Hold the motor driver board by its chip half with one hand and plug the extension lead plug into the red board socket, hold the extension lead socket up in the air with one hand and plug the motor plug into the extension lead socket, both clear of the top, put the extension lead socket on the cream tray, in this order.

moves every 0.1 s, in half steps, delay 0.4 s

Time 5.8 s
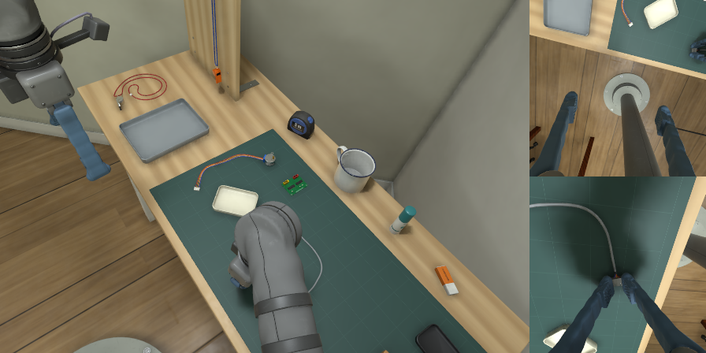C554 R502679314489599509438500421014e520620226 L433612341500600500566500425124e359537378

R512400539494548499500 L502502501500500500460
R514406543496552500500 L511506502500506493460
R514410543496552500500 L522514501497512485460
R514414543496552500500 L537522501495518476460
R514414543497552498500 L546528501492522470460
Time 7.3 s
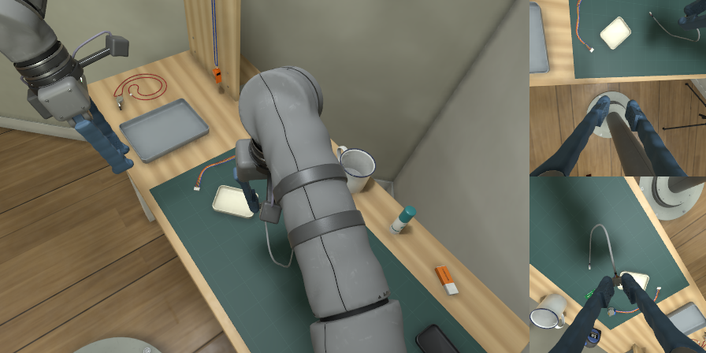C554 R509631334499600508400500493014e527583250 L449622342533594489538476411026e351554383

R516430544502552497500 L556532503504524458500
R514430543504552498500 L554532503504522458500
R514432543504552498500 L555532502505522456500
R515434541504554498500 L554532503506520457500
R514434543504554498500 L555532504507520456500
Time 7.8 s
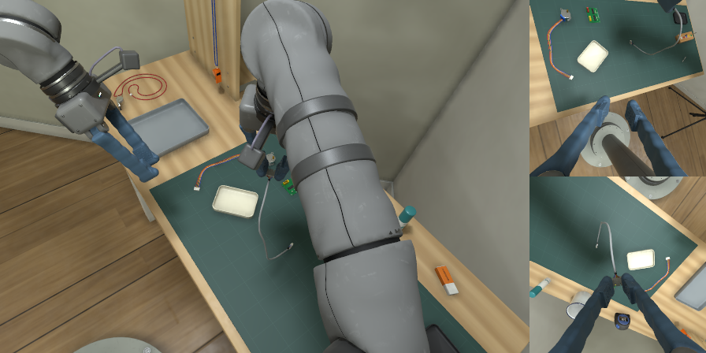C554 R511617342503600508404501527014e524570258 L460628343554583482516469406026e348567385

R516436544504554498500 L555532504507518456500
R516436544505552496500 L555532504509516457500e505556496
R514438543506552497500 L555532504509516457500e512544495
R514434540506550497500 L555532504510514455500e521536496
R513432538505546499500 L555532504510514455500e526536495
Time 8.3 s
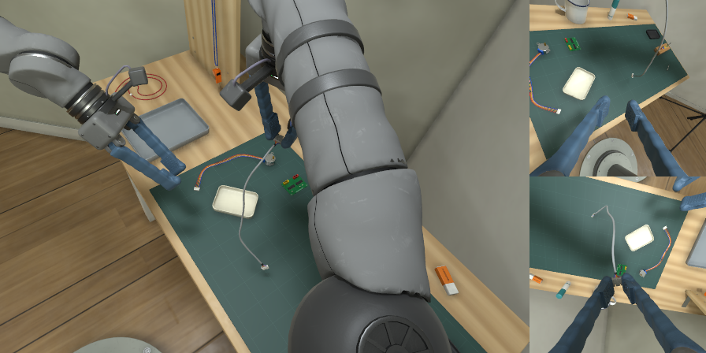C554 R514606349507599508417501556014e520560264 L470633343569568476496471404026e346577385

R510434527504534498500 L554532503512512456500e530546492
R506442517 L554530503512512456500
R502452508501510498500 L552532502512510456500
R501458503 L549530503512510456500e528580479
R499468502 L540528503509508464500e522576478
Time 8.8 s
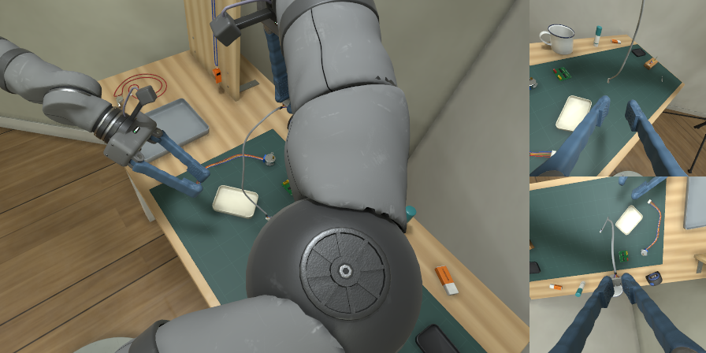C554 R517592358511599508443500582014e511548273 L481640344584546471477482404026e350587384

R500476500 L530520501509506473500e517558482
hold
R500494500 L509506501
hold
hold
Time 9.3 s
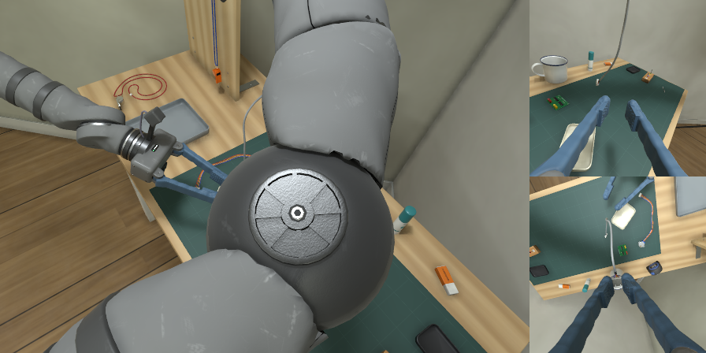C554 R517584359512599507448500586014e507543275 L491645345591524468467497406026e356599381

hold
hold
hold
hold
hold
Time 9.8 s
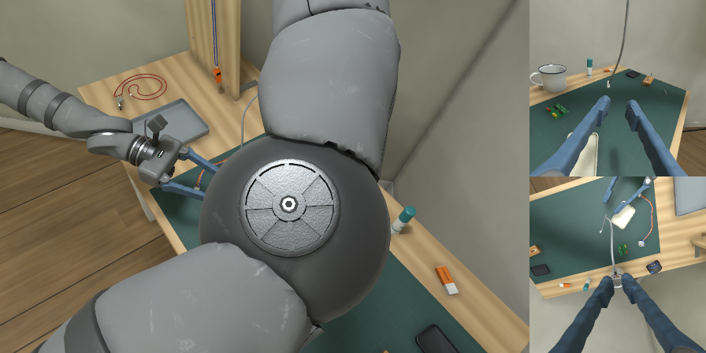C554 R517582359512599507448500586014e507542275 L492646345592520467466500406026e356601380

hold
hold
hold
hold
hold
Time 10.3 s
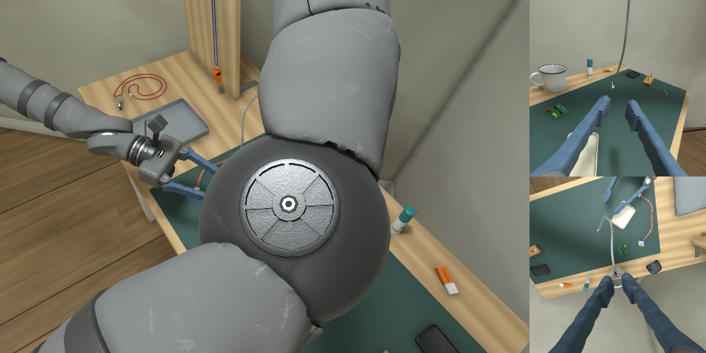C554 R517582359512599507448500586014e507542275 L492646345592520467466500406026e356601380

hold
hold
L515498497501498498500
L532494493
L554490487502496497500
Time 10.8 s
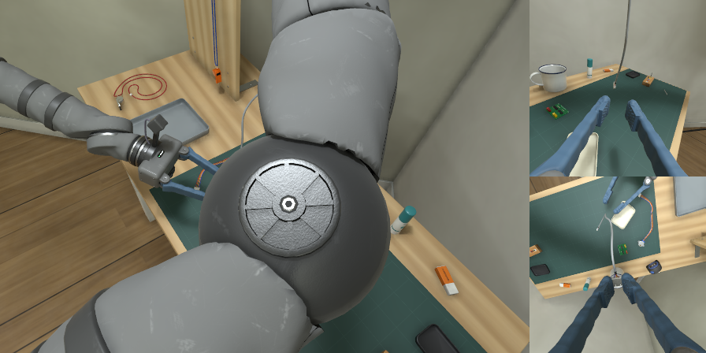C554 R517582359512599507448500586014e507542275 L492646345592520467467500406026e356601380

L566486485503494495500
L573486482503492495500
L572490484
L562494485502494497500
L551498488
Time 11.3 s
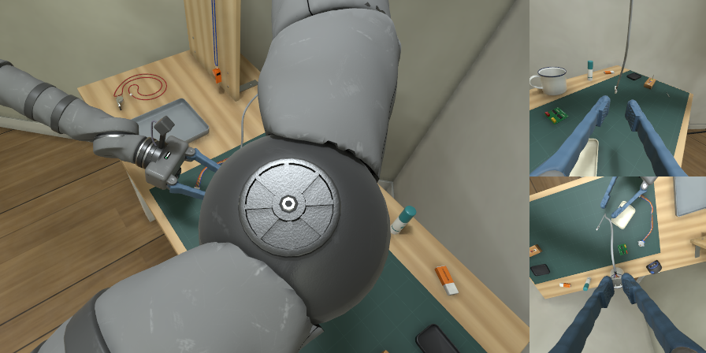C554 R517582359512599507448500586014e507542275 L499645343593519469468501405026e361604379

L536502491
L522502494
L513500498
L505500499
hold
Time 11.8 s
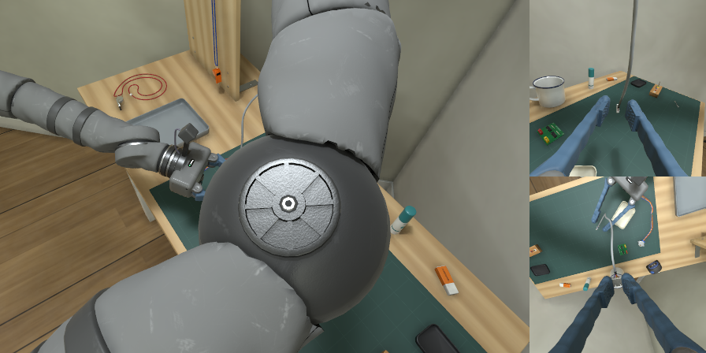C554 R517582359512599507448500586014e507542275 L510644340594518472471503404026e369611374

hold
hold
L500500500500500500474
hold
hold
hold
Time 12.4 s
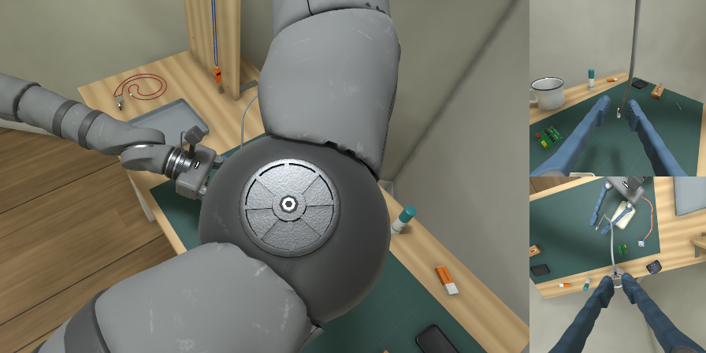C554 R517582359512599507448500586014e507542275 L512644340594518472471503404026e370612373

hold
hold
hold
hold
R502514492499490502500 L503502506498496503500
R504528481497480501500 L507504511499494506500
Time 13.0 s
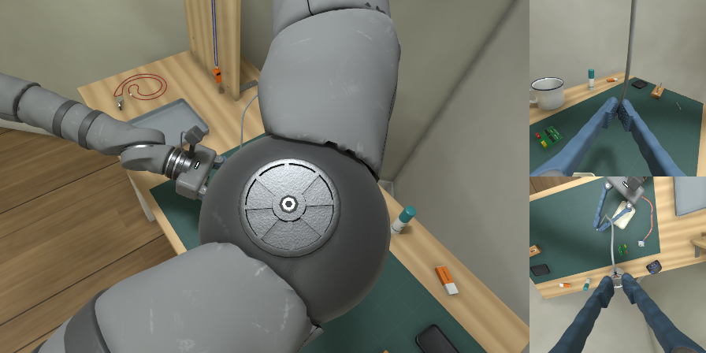C554 R517582359512599507448500586014e507542275 L512644340594518472471503404002e370612373

R507546472496466502500 L512508519498490511500
R508556463495458501500 L515508525497486512500e507512492
R507562460494452503500e548558461 L517510531498484515500e509510492
R509566457494448503500 L518510533497482517500e511508493
R508568458494448503500 L519510534497482517500e514506492
R508568458494448503500 L519510534497484517500e516506493
R505570459495448501500 L518510533497484517500e518504492
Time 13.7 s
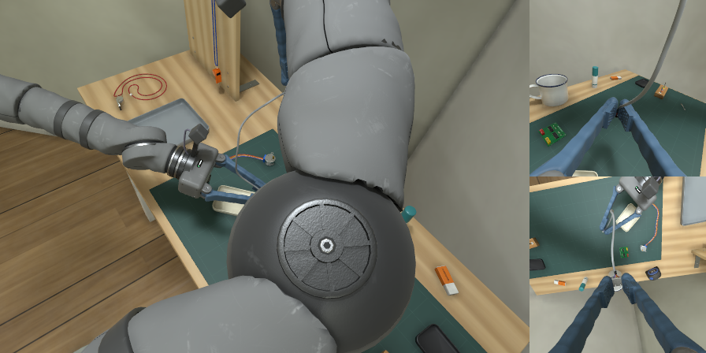C554 R518589355510599508435501576014e514549270 L513645343595522477476501403002e371613372

R504568461495448501500 L518512533497484517500e518504492
R503570463495448501500 L518512533497482517500e521504492
R502568464495448504500 L518512533498482515500
R501570466495446504500 L518512533498482515500
R501568466496446502500 L516514532498482515500
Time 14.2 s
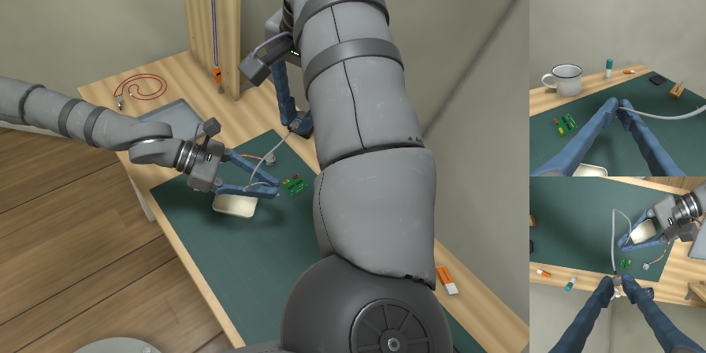C554 R520602348507600507413502549014e521561262 L517647349594532486487497401002e374614371

R499568469496448502500 L518514533498482515500
R498568471498448503500 L519514532498482515500
R495570474498448503500 L519516532498482515500
R494570475498448503500 L518518533498482515500
R490570478499448502500e500570479 L516518532498482515500
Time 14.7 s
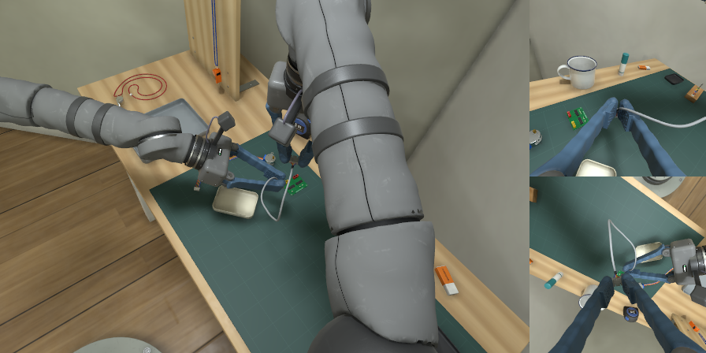C554 R520613342503600506402502520014e524570258 L520649355591541495497495400002e378614370

R489568480501448503500 L516518532498480515500e535484492
R488568481501446503500 L516518532499480513500e536478493
R487568483501446503500 L517518531499480513500e539474493
R485568486501448503500 L518520533499480513500e542472492
R484570488501448503500 L516520532499480513500e543472490
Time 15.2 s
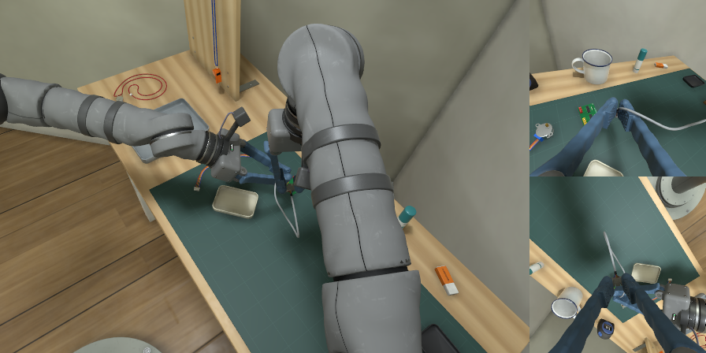C554 R519628336499600505402500482014e526585252 L523653362586550506510493401002e385612368

R480570491501448503500 L518520533499480513500e544472488
R479570492502448504500 L516522532499480513500e545472487
R476568493502448504500 L516520532499480513500
R475568495502448504500 L516522532499480513500e546472481
R474568497503448502500 L516522532499480513500e549470480
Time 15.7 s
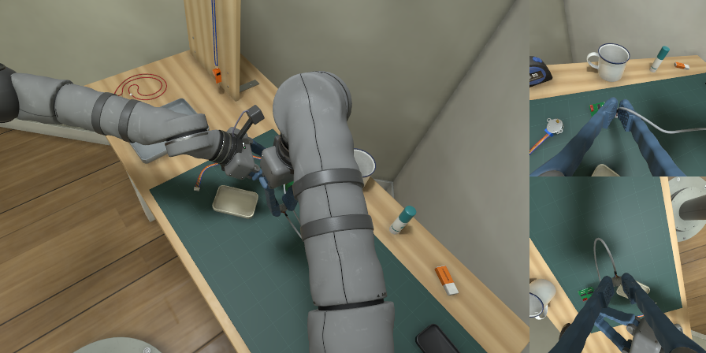C554 R516641333495600504414498449014e524597250 L526656368580557516523494403002e392607366

R473570498503446502500 L516524532499480513500e549470475
R474570501505446503500 L516524532500480512500e551470472
R474568501505448503500 L516524532500480512500e553470468
R471568502504448505500 L516524532500480512500e554474462
R468568502505448503500 L515522530500480512500e555478458
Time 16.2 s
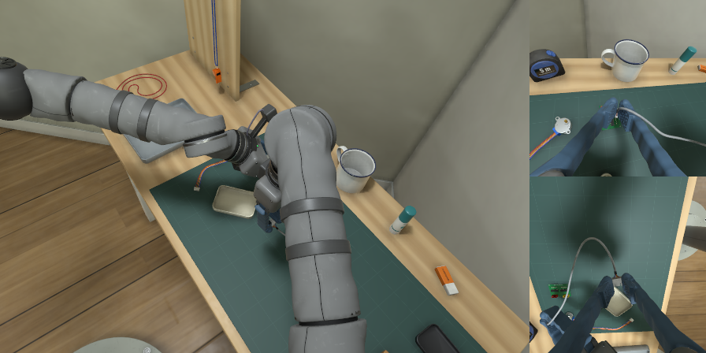C554 R512652332492600503434497425014e521606249 L529660373573563524535495406002e399603364

R470570503505448503500 L513524526500484512500e549484459
R470572503505452503500 L510524519499488509500e540490463
R477566503503464502500 L506526513501492505500
R485558503503476502500 L502524508
R492542502 L501518503
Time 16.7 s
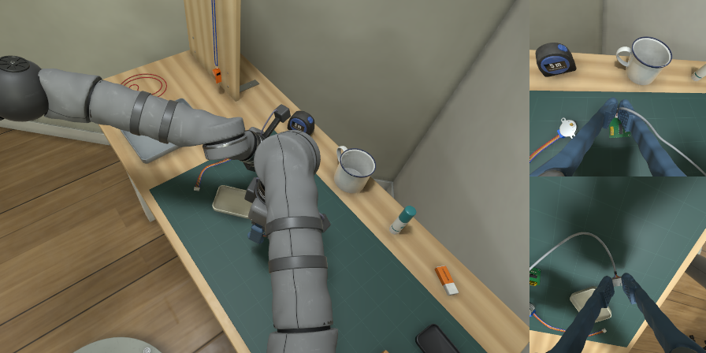C554 R506667332488599503467498406014e514619249 L532665380564569534548499412002e411598356

R498530499 L499514502
hold
R500508500
hold
hold
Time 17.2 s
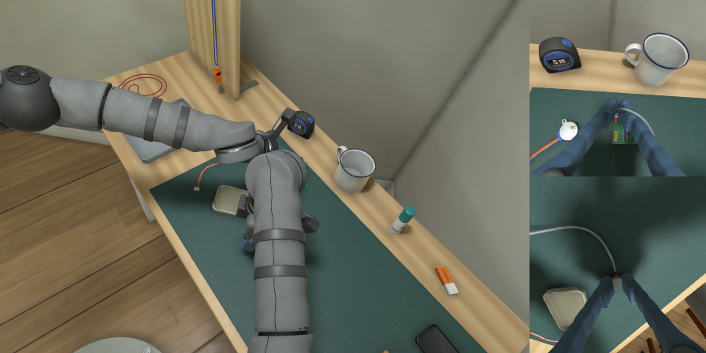C554 R503678333486599502486500401014e510625249 L533670382560571537552500414002e415598352

hold
R500500500500500500540
R500500500500500500540
R500500500500500500540
R500502500500500500540
R499504497497500501525
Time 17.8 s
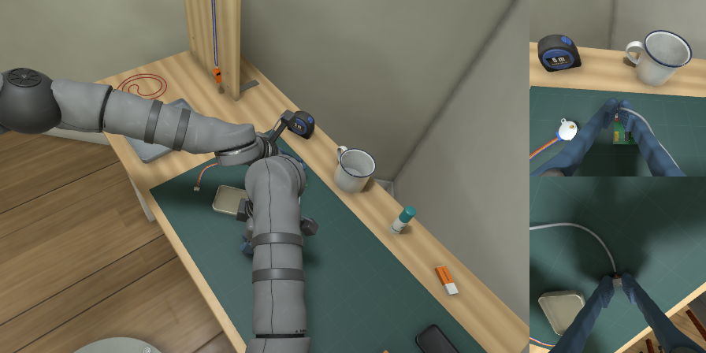C554 R503679333486599502487500401014e509626249 L533670382560571537552501414002e415599352

hold
hold
R499504497500500500500
R499504497
hold
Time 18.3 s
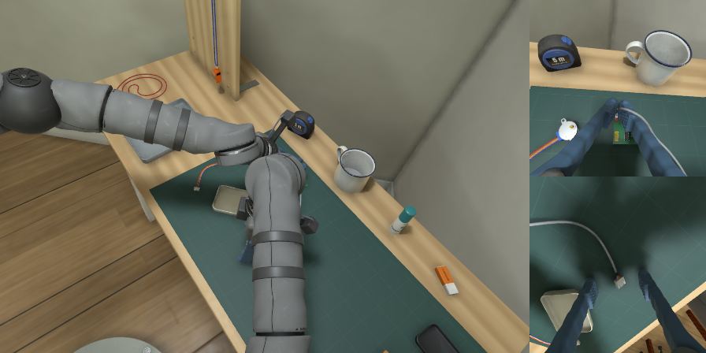C554 R503679333486599502487500401067e509625249 L533670382560571537552501414002e415599352

R499502497
R499500497
R499492497
R499482497
R503466502501502503500
